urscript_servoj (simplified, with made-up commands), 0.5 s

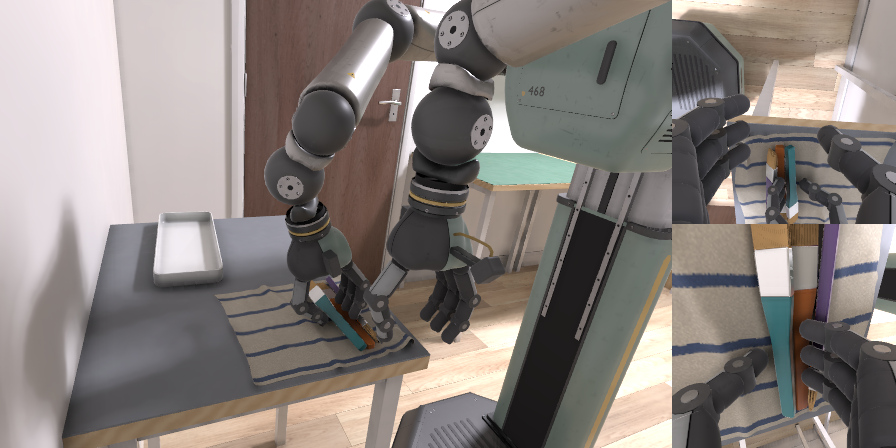R joints 92 -11 -129 52 -70 42 -33, 521 17 25, -34 -4 -94, -93 -11 34, 26, tips 0 -22 145, 23 21 146, 0 21 147, -23 21 147. L joints 112 32 -126 111 -61 9 -14, 490 178 102, 0 0 -100, 100 1 0, 55, tips 0 37 145, 23 -36 146, 0 -36 146, -23 -36 146. Torso joints 713. Base. Camera 754 513 380, -38 -85 -36, -92 37 9
right: servoj([1.6010, -0.1998, -2.2501, 0.9114, -1.2140, 0.7248, -0.5767])
right: rq_move(203)
right: set_thumb([0.000, -0.022, 0.145])
right: set_index([0.023, 0.021, 0.146])
right: set_middle([0.000, 0.021, 0.147])
right: set_ring([-0.023, 0.021, 0.147])
left: servoj([1.9480, 0.5619, -2.2051, 1.9374, -1.0622, 0.1507, -0.2528])
left: rq_move(144)
left: set_thumb([0.000, 0.037, 0.145])
left: set_index([0.023, -0.036, 0.146])
left: set_middle([0.000, -0.036, 0.146])
left: set_ring([-0.023, -0.036, 0.146])
set_torso([0.713])
set_base([0.000, 0.000, 0.0000])

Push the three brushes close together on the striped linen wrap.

right: servoj([1.5985, -0.2021, -2.2538, 0.9062, -1.2134, 0.7282, -0.5789])
right: rq_move(228)
right: set_thumb([0.000, -0.016, 0.145])
right: set_index([0.023, 0.014, 0.147])
right: set_middle([0.000, 0.014, 0.147])
right: set_ring([-0.023, 0.014, 0.147])
left: rq_move(142)
left: set_thumb([0.000, 0.038, 0.145])
set_base([0.000, 0.000, 0.0003])
